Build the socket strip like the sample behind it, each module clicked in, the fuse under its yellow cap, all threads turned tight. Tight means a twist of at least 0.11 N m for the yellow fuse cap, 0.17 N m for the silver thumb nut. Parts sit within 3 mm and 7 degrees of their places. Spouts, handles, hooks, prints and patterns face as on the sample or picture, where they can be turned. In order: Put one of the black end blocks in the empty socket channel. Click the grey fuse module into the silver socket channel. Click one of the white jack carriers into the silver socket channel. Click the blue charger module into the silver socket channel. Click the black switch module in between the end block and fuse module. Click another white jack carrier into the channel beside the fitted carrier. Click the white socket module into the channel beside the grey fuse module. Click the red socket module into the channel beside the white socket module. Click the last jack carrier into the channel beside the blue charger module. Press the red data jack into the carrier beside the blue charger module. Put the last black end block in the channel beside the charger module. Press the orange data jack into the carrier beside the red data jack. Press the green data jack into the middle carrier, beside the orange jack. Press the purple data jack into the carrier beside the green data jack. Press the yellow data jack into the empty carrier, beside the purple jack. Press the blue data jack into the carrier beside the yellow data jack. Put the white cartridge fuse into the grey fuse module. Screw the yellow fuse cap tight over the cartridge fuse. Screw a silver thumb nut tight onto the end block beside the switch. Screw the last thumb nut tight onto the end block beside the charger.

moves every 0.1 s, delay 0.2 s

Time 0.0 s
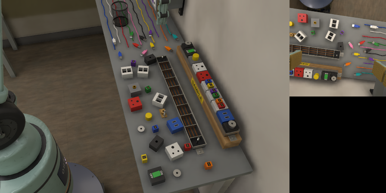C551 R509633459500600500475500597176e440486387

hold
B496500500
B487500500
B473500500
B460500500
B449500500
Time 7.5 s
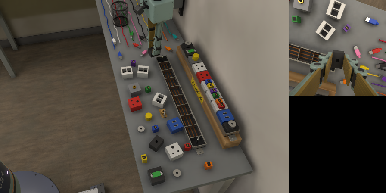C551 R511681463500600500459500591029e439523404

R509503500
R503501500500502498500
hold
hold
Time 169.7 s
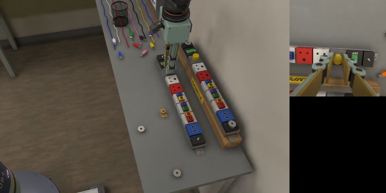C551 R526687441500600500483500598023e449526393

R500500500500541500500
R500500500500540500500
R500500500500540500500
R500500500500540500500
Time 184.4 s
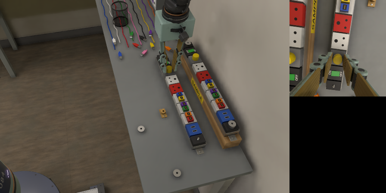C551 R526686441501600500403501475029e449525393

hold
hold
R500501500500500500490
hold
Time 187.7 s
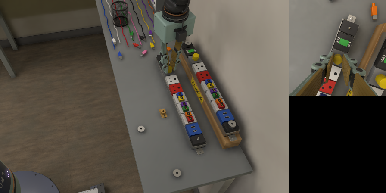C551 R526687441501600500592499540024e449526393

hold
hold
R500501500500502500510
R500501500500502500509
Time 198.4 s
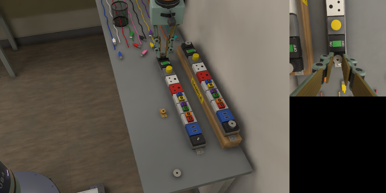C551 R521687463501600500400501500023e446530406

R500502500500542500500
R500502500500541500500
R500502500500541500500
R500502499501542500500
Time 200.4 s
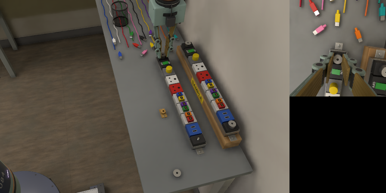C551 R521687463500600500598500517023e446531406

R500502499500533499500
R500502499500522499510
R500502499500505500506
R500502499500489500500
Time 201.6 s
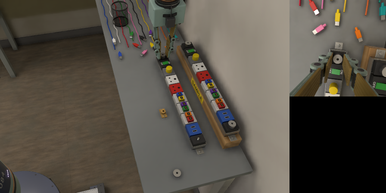C551 R521687463501600500595500532029e446531406

R500500500500459500500
R500500500500459500500
R500500500500459500500
R500501500499459500500
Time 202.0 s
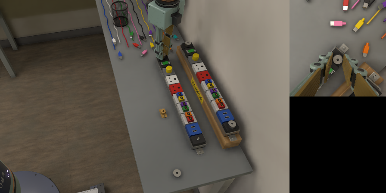C551 R521687463500600500561500579029e446530406

R500500500499459500500
R500500500500459500500
R500500500500459500500
R500500500500459500500
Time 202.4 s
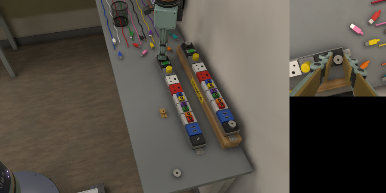C551 R521687463500600500506500600029e446530406

R500500500500459500500
R500500500500460500500
R500500500500459500500
R500500500500459500500
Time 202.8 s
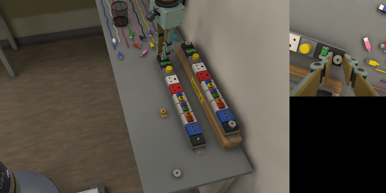C551 R521687463500600500449500586029e446530406

R500500500500459500500
R500500500500459500500
R500500500499459500500
R500500500499459499500
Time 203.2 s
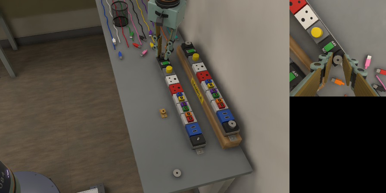C551 R521687463500600500410500543029e446530406

R500500500500459499500
R500500500500459500500
R500500500500459500500
R500500500500459500500
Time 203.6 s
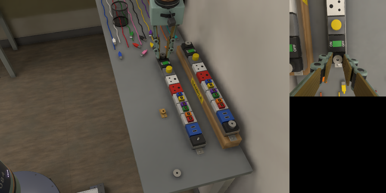C551 R521687463501600500401501485029e446530406

R500499499500459500500
R500500500500459500500
R500501501499459500500
R500500500499459500500
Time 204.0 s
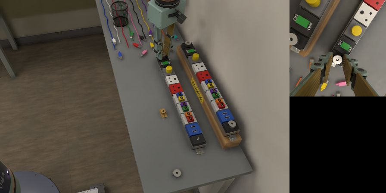C551 R521687462501600500426501432029e446530406

R500500500500459500500
R500500499500461500500
R500500500500468500500
R500500500500477500500
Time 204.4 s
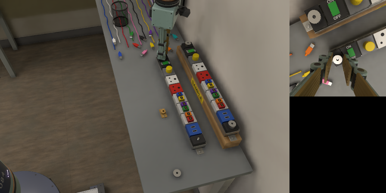C551 R521687463500600500477500403029e446530406

R500500500500488500500
R500500500
hold
R500500500500500500488
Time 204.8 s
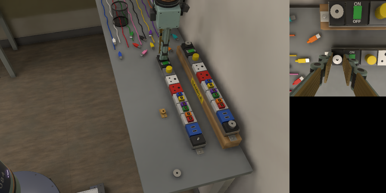C551 R521687462501600500512500401029e446530406

hold
R500500500
hold
hold
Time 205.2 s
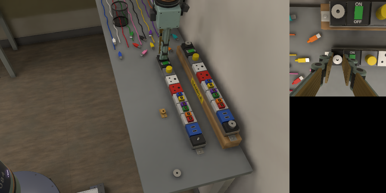C551 R521687463500600500513500401024e446530406

hold
hold
R500499499500500500490
hold
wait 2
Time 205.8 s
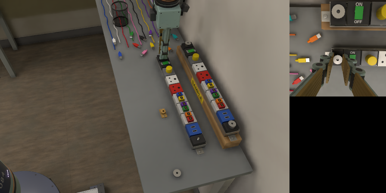C551 R521687463500600500513500401023e446530406

hold
R500500499500508500500
R500500499500517500500
R500500499500528500500
R500500499500536500500
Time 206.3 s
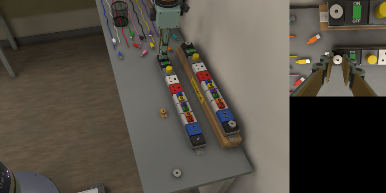C551 R521687463500600500505500400023e446530406

R500500499500541500500
R500500499500541500500
R500500499500541500500
R500500499500541500500
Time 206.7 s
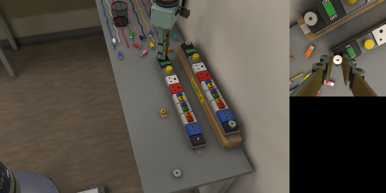C551 R521687463500600500456500410023e446531406

R500500499500541500500
R500500499500541500500
R500500499500541500500
R500500500501541500500
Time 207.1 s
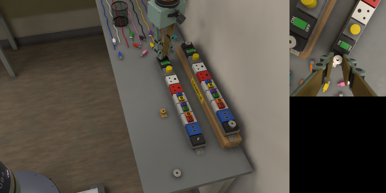C551 R521688463500600500414500449023e446531406

R500500500501541500500
R500500499500542500500
R500500499500541500500
R500500499500540500500
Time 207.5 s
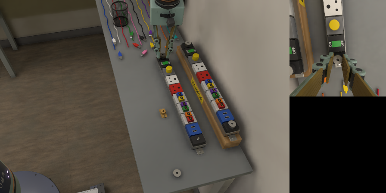C551 R521688463500600500400500498023e446531406

R500500500500540500500
R500500500500540500500
R500500500500541500500
R500500499501541500500
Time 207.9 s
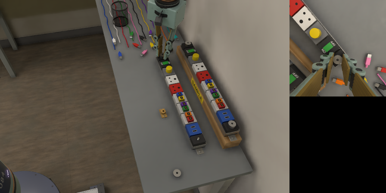C551 R521688463500600500420500560023e446531406

R500500499501540500500
R500500499501540500500
R500500500501540500500
R500500500501541500500
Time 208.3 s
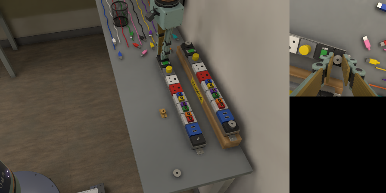C551 R521688463501600500466500594023e446531406

R500500499501541500500
R500500499501541500500
R500500499501540500500
R500500499501540500500
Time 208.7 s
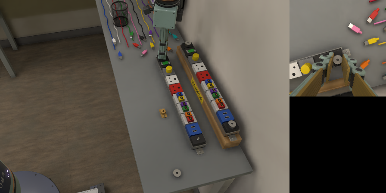C551 R521688463500600500524500597023e446531406

R500500499501540500500
R500500499501540499500
R500500499501540499500
R500500499501541499500
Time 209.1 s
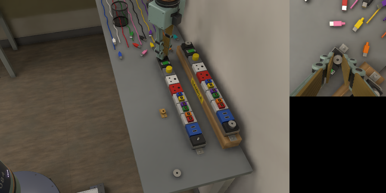C551 R521688463500600500573500568023e446531406

R500500499500541499500
R500500499500540499500
R500500499500540499500
R500500499500541499500
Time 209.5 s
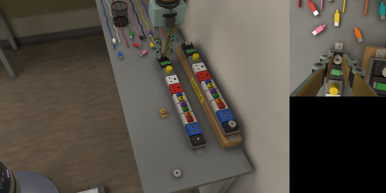C551 R521688463500600500599500516023e446531406

R500500499500541499500
R500500499500539499500
R500500499500531499500
R500499499500521499510
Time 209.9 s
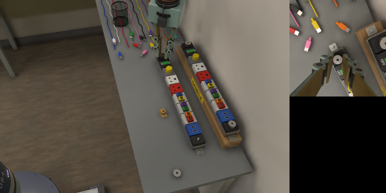C551 R521688463500600500591500459023e446531406

R500499499500505499506
R500499499500488500500
R500499500500473500500
R500500500500463500500
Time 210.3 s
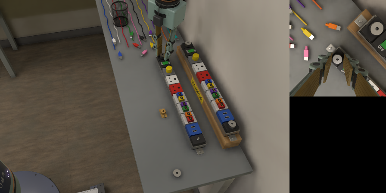C551 R521687462500600500580500440033e446531406

R499500500500459499500
R500500500500459500500
R500500501499459500500
R501500500499459500500
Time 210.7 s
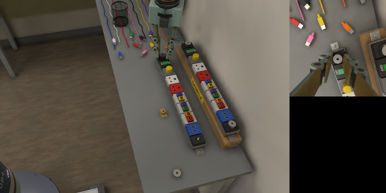C551 R520687462501600500599499488029e446530405

R500500500500459500500
R500500500500459500500
R500500500500459500500
R499500500500459500500
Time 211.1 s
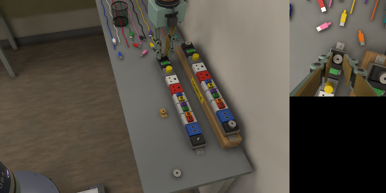C551 R521687463500600500589500546029e446530406

R500500500500459500500
R500500500500459500500
R500500500500459500500
R500500500500459500500
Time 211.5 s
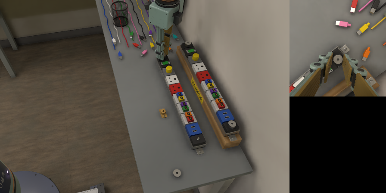C551 R521687463500600500548500588029e446530406

R500500500500459500500
R500500500499459500500
R500500500499459500500
R500500500500459500500
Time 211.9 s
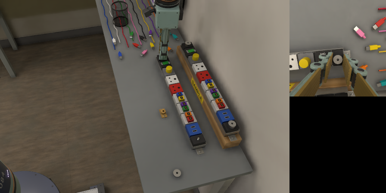C551 R521687463500600500491500600029e446530406

R500500500500459500500
R500499500500459500500
R500500501500459500500
R500501500500459500500
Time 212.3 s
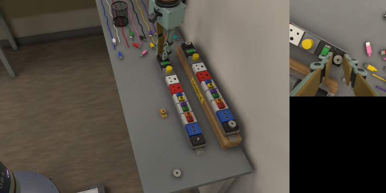C551 R521687463500600500437500577029e446530406

R500500500500459500500
R500500500500459499500
R500500500500459499500
R500500500500459500500
